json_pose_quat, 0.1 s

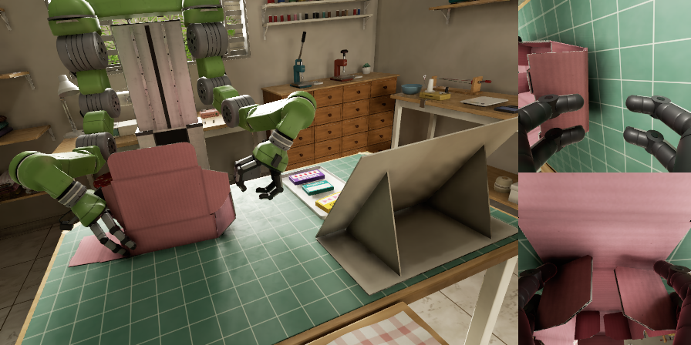R 501 -114 27, -2 57 -82, -100 -3 0, 104, tips 18 -59 146, 18 61 146, -18 81 141, -18 -80 142. L 512 208 76, -3 -59 -81, 2 81 -59, 39, tips 19 27 131, 18 -28 131, -18 -28 131, -18 28 131. Base. Camera 1206 88 453, -89 19 -41, 25 96 -9
{"right": {"position": [0.501, -0.114, 0.027], "rotation": [0.207, -0.684, 0.666, 0.213], "gripper": 0.104, "thumb": [0.018, -0.059, 0.146], "index": [0.018, 0.061, 0.146], "middle": [-0.018, 0.081, 0.141], "ring": [-0.018, -0.080, 0.142]}, "left": {"position": [0.512, 0.208, 0.076], "rotation": [0.009, -0.016, -0.950, 0.311], "gripper": 0.039, "thumb": [0.019, 0.027, 0.131], "index": [0.018, -0.028, 0.131], "middle": [-0.018, -0.028, 0.131], "ring": [-0.018, 0.028, 0.131]}, "base": [0.000, 0.000, 0.000]}

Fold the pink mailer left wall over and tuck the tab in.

{"right": {"position": [0.498, -0.113, 0.018], "rotation": [0.209, -0.684, 0.665, 0.215], "thumb": [0.018, -0.057, 0.146], "index": [0.018, 0.062, 0.147], "middle": [-0.018, 0.079, 0.142], "ring": [-0.018, -0.078, 0.143]}, "left": {"position": [0.511, 0.172, 0.067], "rotation": [0.008, -0.015, -0.951, 0.309], "gripper": 0.040}}
